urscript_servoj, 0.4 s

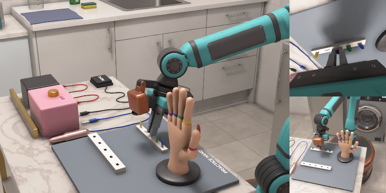R joints 15 -18 126 7 56 -23, 510 -94 46, 31 3 -95, -8 100 0, 10. Camera 965 978 674, -34 -85 -40, -93 38 -1
servoj([0.2560, -0.3213, 2.1923, 0.1252, 0.9785, -0.3937])
rq_move(231)

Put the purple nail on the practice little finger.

servoj([0.2324, -0.3408, 2.1075, 0.1090, 1.0802, -0.3526])
rq_move(255)
